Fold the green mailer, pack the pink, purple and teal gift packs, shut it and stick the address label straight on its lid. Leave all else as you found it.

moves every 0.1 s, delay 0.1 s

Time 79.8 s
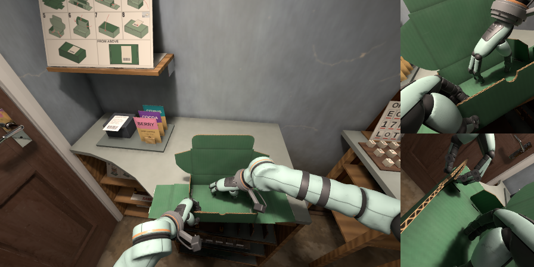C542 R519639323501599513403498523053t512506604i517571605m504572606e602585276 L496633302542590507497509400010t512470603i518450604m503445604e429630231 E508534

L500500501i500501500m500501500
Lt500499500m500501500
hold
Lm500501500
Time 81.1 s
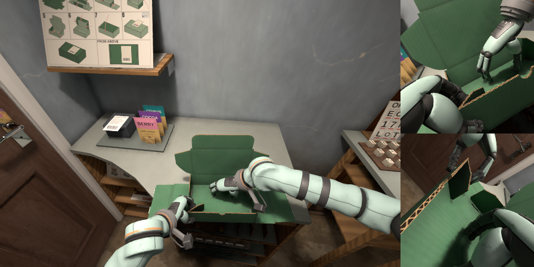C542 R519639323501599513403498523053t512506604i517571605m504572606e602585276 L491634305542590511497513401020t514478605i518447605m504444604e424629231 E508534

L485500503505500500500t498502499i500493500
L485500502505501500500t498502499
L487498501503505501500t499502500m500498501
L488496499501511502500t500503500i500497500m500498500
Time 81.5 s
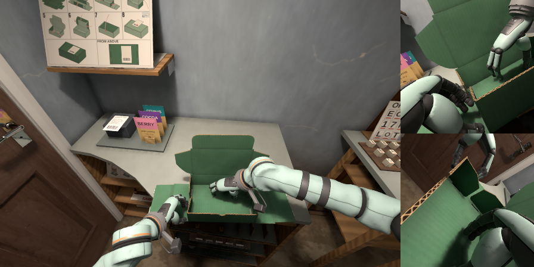C542 R519639323501599513403498523053t512506604i517571605m504572606e602585276 L485633305542589517495521402028t512481604i518440605m503440605e416626228 E508534

L482494497501519505500t501508500i500493500m500492500
L476493496501526507500t501512500i500488500m500488500
L473493495501529507500
L471494494501530507500
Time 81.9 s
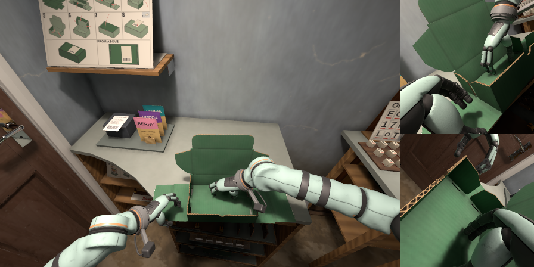C542 R519639323501599513403498523053t512506604i517571605m504572606e602585276 L476631303538592506463521409046t513490604i518431605m503431605e396616236 E508534

L470499493505530506500
L471503492508528503500
L475506492509522500500
L481507494509515498500
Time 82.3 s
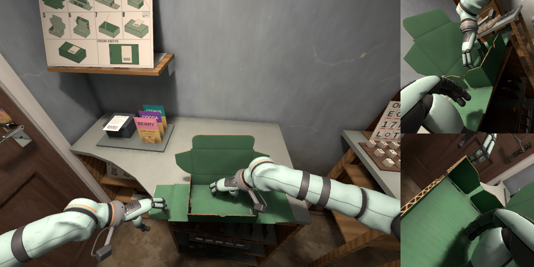C542 R519639323501599513403498523053t512505604i517571605m504572606e602585276 L464631299532595500428524435054t513494604i518428605m503428605e374587244 E508534

L485508494508512498500e490456515
L484509496508511499500e494476503
L482513497510512498500e500517471
L481517493512515494500e507545450
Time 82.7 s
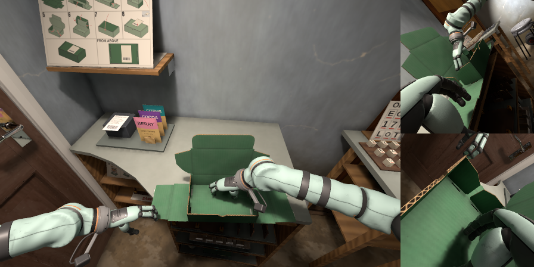C542 R519638322501599513403498523053t512505604i517571605m504572606e602584275 L456636296535594506418533454054t513494604i518428605m503428605e369570246 E508534

L482523493513514490500e518556448
L489536497512509483500e533566457
L499544502510504479500e545567473
L507541511508501479500e549559494
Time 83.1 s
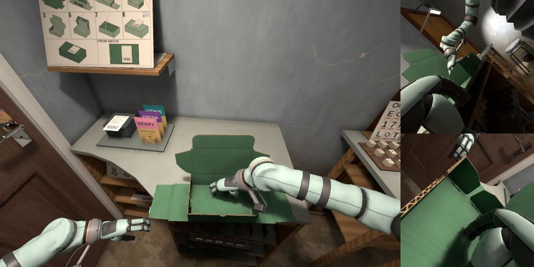C542 R519638323501599513403498523053t512505604i517571605m504572606e603584276 L450649295555582515422557475054t513494604i518428605m503428605e378595226 E508534

L512532518506500482500e548548509
L513518520504500489500e537533515
L511507517502500495500e523518513
L506502510e510508507
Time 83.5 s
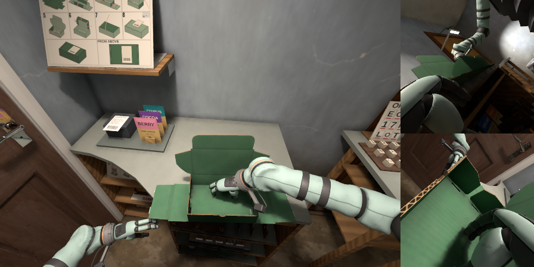C542 R519639323501599513403498523053t512505604i517571605m504572606e602585276 L455660302573565522438576482054t513494604i518428605m503428605e397616227 E508534

hold
hold
hold
hold
hold
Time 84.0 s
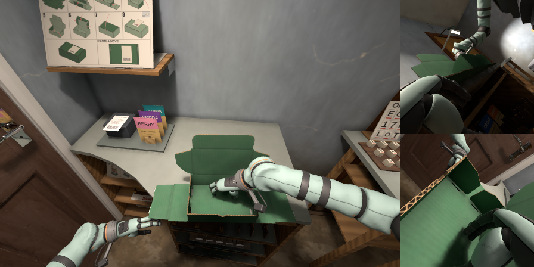C542 R519639323501599513403498523053t512505604i517571605m504572606e602585276 L456660303573565522438576482054t513494604i518428605m503428605e400618229 E508534

L500499500
hold
hold
L500491501e501500497
L498482502500501500500e500500494
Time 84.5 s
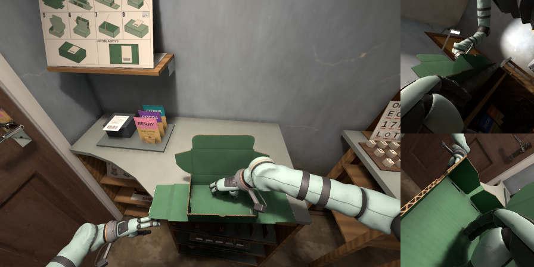C542 R519639323501599513403498523053t512505604i517571605m504572606e602585276 L456660303573565522438576482054t513494604i518428605m503428605e400618229 E508534

L497471503499502501500
L497462505499503502500
L501458508499506503500
L505457510499508504500
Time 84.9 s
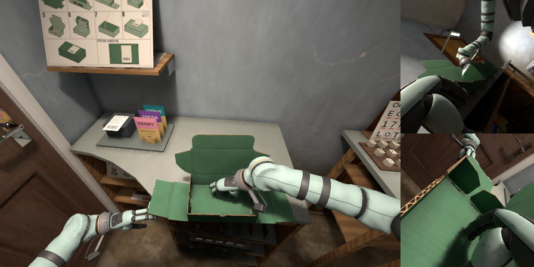C542 R519638323501599513403498523053t512505604i517571605m504572606e602584276 L454646304572567518435574484054t513494604i518428605m503428605e396615227 E508534

L511458511499510505500
L517460512499511506500
L523464512499512507500
L528468511499512508500m500499500
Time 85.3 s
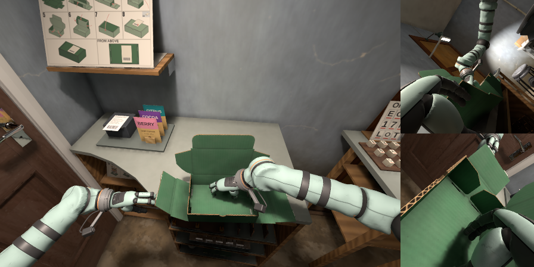C542 R519638323501599513403498523053t512505604i517571605m504572606e603584276 L460628309567574506427568494054t513494604i518428605m504428605e387607239 E508534

L533473509500509508500
L537479506501505507500
L535487504503500505500m500498500
L531493504505497502500m500498501
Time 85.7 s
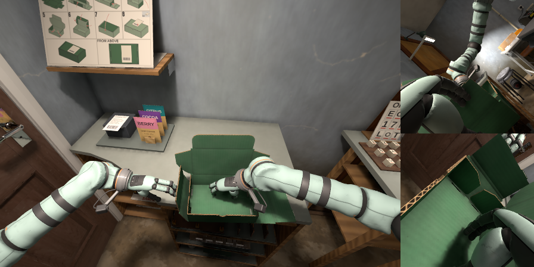C542 R519638322501599513403498523053t512505604i517571605m504572606e602584276 L474618312558581500419558503054t513494604i518428605m504428605e387601256 E508534

L527497503507495501500
L525501502508494501500t500502500i500498500m500496500
L523505501510493502500m500497500e508509499
L521509500512492503500i500496501m500499500e508509496
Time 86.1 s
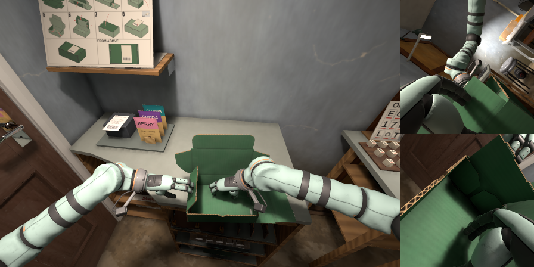C542 R519638323501599513403498523053t512505604i517571605m504572606e602584276 L486618313556582513417556503055t513495604i518429605m504425606e391604260 E508534

L518513498510494506500t500503501i500493501m500499500e509509497
L515515499507496509500i500493500
L510514500504497508500t500502500i500495499
L506511501502499508500t500497500i500499500m500503500
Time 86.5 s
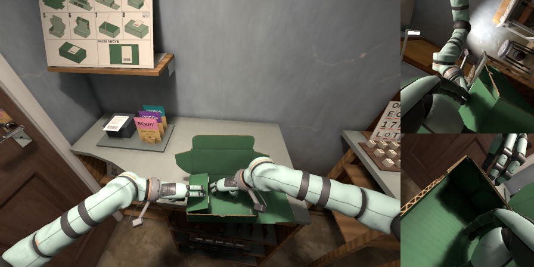C542 R519639323501599513403498523053t512505604i517571605m504572606e602585276 L493624313546584528412548503063t513498605i517422606m504424606e395608260 E508534

L505508501501500514500i500504500
L504506501500501520500t500496500i500506500m500505500
L504505502500500523500t500496500i500504500m500504500
L504505502501500522500t500496500i500505500m500505500
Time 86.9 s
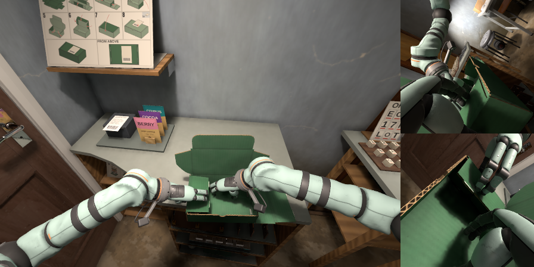C542 R519639323501599513403498523053t512505604i517571605m504572606e602585276 L494628313526592530403526503056t513495605i517424605m504428606e398607267 E508534

L501507502501500514500t500496500i500506500m500504500
L498509501500500506500t500496500m500505500
L497510500499500503500t500496500i500501500m500502500
L497511501t500494500m500500499
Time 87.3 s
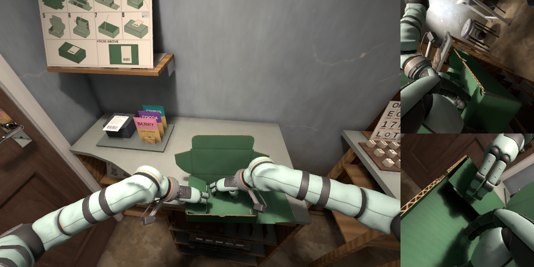C542 R519639323501599513403498523053t512506604i517571605m504572606e602585276 L493631313509595531400509503049t513491605i517428605m503431606e401604275 E508534

L497509501500500500500t500496500m500499500e499506492
L496507501500500498500t500496500
L496506501500500497500t500496500
L496506501500500497500
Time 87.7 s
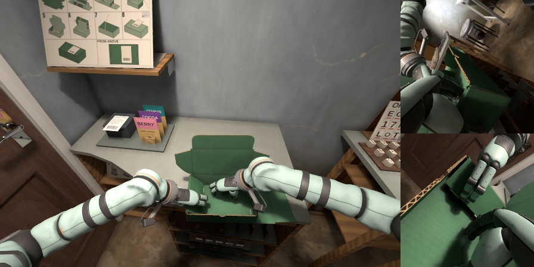C542 R519639323501599513403498523053t512506604i517571605m504572606e602585276 L492635313510595530400509503044t513485605i517428605m503430605e401606272 E508534

L495505501t500496500
L495503501500500501500t499496500
L497501501
Lt500496500
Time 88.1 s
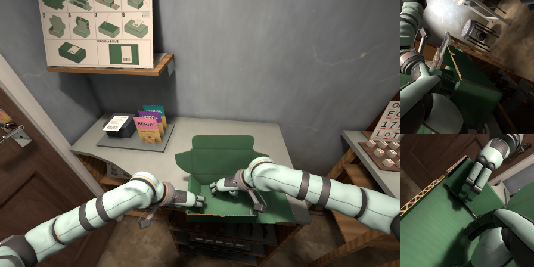C542 R519639323501599513403498523053t512506604i517571605m504572606e602585276 L490637313511595531401511503040t513482605i517427605m503430606e399606269 E508534

Lt500496500
Lt500496500
Lt500496500
Lt500497500
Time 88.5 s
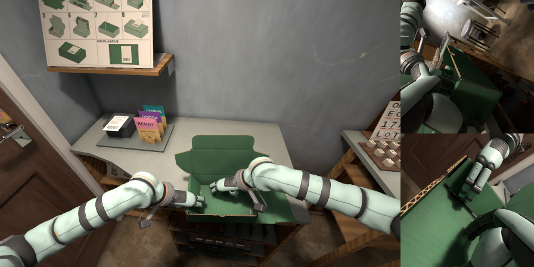C542 R519639323501599513403498523053t512506604i517571605m504572606e602585276 L490637313511595531401510503035t513477605i517427605m503430606e399606269 E508534

L498499501499500497500t500497500
L496499501499500493500t500496498i500504500m500502499
L496499501500499490500t501484494i500513499m500507498
L496498501500499490500t503474488i500521497m500512497
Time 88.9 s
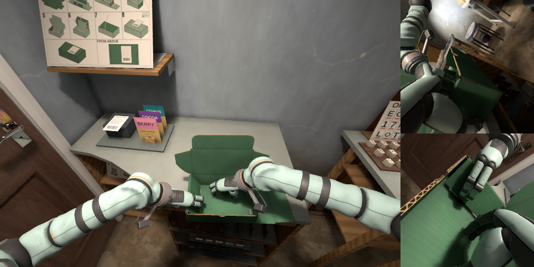C542 R519639323501599513403498523053t512506604i517571605m504572606e602584276 L489637313518594530402518503031t513473604i517428605m503430605e397606267 E508534

L497498501500500490500t503473487i500521497m500512498
L499497501500500490500t503474487i500517496m500509498
L500496500500500494500m500509498
Lt503474487i499517496m500509498
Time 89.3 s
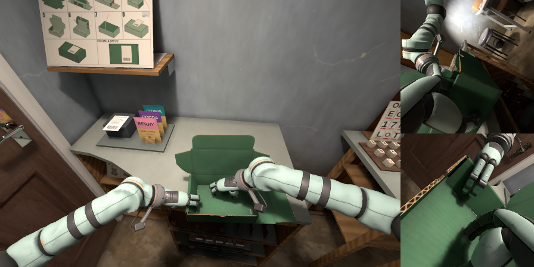C542 R519639322501599513403498523053t512505604i517571605m504572606e602584275 L488636314531590530405531503017t513467602i518437605m503437604e395607262 E508534

Lm501510498
Lt504473486
hold
hold
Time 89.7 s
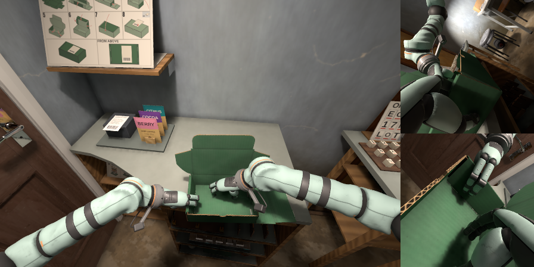C542 R519639322501599513403498523053t512505604i517570605m504572606e603584275 L488636314531590530405532503012t514466603i518441605m504440604e394607261 E508534

hold
hold
Lt503474485m500505498
L503496500
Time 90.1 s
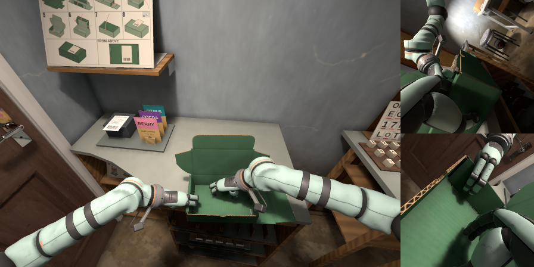C542 R519639322501599513403498523053t512505604i517570605m504572606e603584275 L488636314531590530405532503011t514465603i518443604m504441604e394607261 E508534

hold
Li500510497m500504499
hold
hold
R503507500499500498500t500503501 L502498500t502478488i499508497m500503499
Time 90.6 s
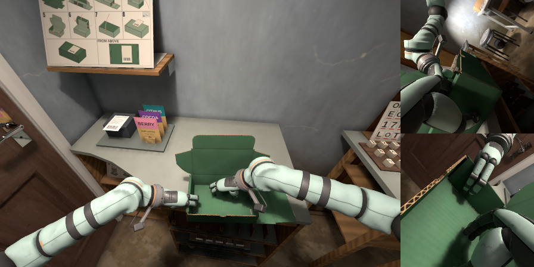C542 R519639322501599513403498523053t512505604i517570605m504572606e603584275 L488636314531590530405532503010t514465603i518443604m504442604e394607261 E508534

R502501500498501497500t500505501i501497501m500497500 L501500501t502480490i499507498
R500492501498502496500t500507500i501495500m500495499 L501500501i499506498m500502499
R497483501498503496500t500505500i500495500m500495500 Lt501482491
R493477499498503496500t500505500i500495500m500495500 Lt502481492i500510498m500506499
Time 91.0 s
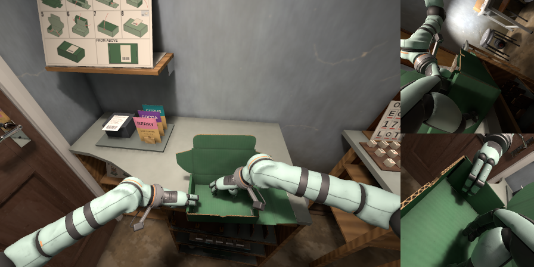C542 R519636322505599510403502525045t513510604i518567606m504568605e601582276 L488636313531590530405532503010t513463602i517441604m504440604e394606260 E508534

R490476497497502495500t500504500i500495500m500495500 Lt502482492m500507499
R488476498497502495500t500504500i500495500m500495500 Lt502483492i500510498
R488478499497503496500t500504500i500494500m500495500
R487480499497503496500t500504500i500494500m500495500
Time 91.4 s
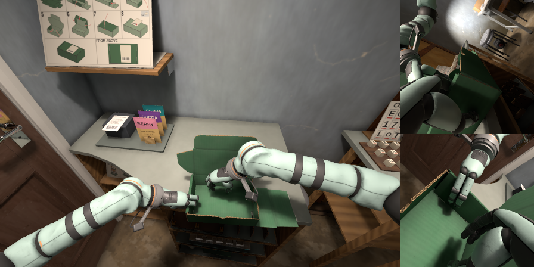C542 R514626322512599506405510528034t513515604i518561605m504562605e598575282 L488636313531590530405532503010t513463603i518441605m504440605e394606260 E508534

R486483499498503496500t500504500i500494500m500495500
R482488500498503496500t500504500i500494500m500495500 Lt502483492i499509498
R478493501497502496500t500504500i500494500m500495500
R476497501497502496500t500504500i500494500m500495500
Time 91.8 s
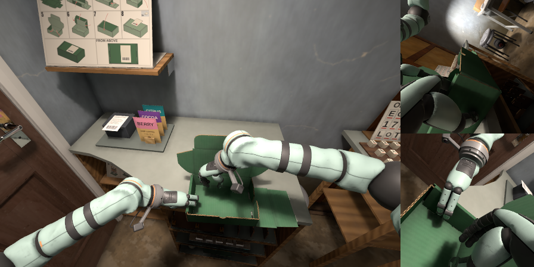C542 R507620322519598501407517532023t513519604i518554606m504556605e590569288 L488636313531590530405532503010t513463603i518441605m504440605e394606260 E508534

R476498501498503497500t500505500i500494500m500495500
R476498501498503497500t500505500i500494500m500495500
R477499501497502496500t500505500i500494500m500495500
R481501501498502497500t500505500i500494500m500494500
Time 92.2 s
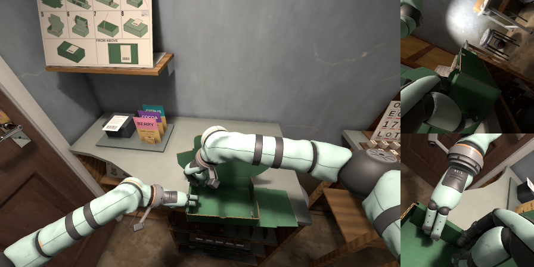C542 R496620322524597496409524534012t513524605i518547606m504550606e578566293 L488636313531590530405532503010t513463603i517441605m504440605e394606260 E508534

R485504501499502498500t500505500m500494500
R492508500t500505500i500497499m500494500 L501500499500500502500
R498511499t500505500 L501500499500500505500
R502513499t500505500 L502500499500500506500
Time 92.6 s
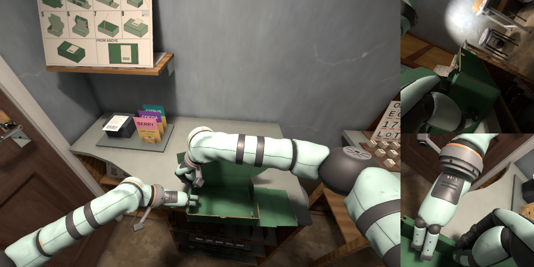C542 R491622323527596493411528536000t513530605i518541605m504542605e569566294 L488636313529591530405530503010t513463603i517441605m504440605e394606260 E508534

R504517499t500506500 L502501499500500506500
R504519498t500504499m500503501 L501501499500500506500
R506520498t501508498i500503502m500503502 L501501500500500506500
Rt502512496i500503502m500502502 Lt503485493i500511497
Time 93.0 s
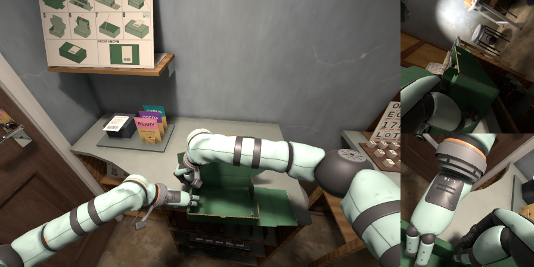C542 R490624325526596494411527536000t511528606i517534601m504536601e568568295 L488637314521593530402521503010t512462603i517440605m504439605e396606265 E508534

hold
R502499501500500500500 L501499501500500500500
hold
R502501500
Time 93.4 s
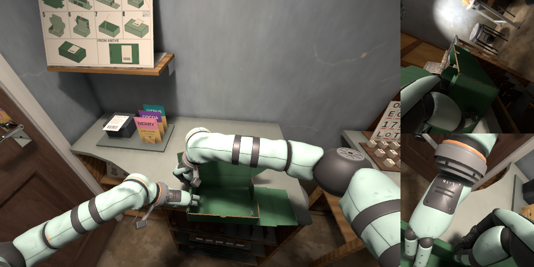C542 R489623324527596494411527536000t511530605i517537604m504537603e567567295 L488636314520593530402520503010t513463603i517441604m504440605e396605265 E508534

hold
L501500499
hold
R504500498
R507499498500501501500
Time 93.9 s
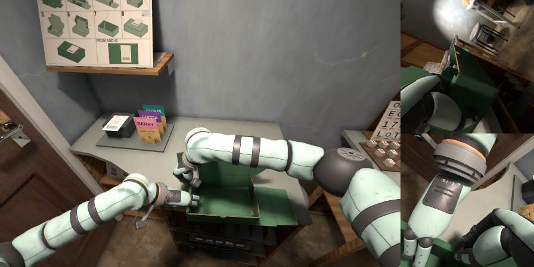C542 R489623324527596494411527536000t512531605i517538604m504537603e567567295 L488636313520593530402520503010t513463603i517441604m504440605e395605265 E508534

R509497497499502500500
R510496497499502500500t502509497i500496498
R509496497t501509497i500493498m500499500 Lm500508498
R507496498500501500500t501509497i499491497
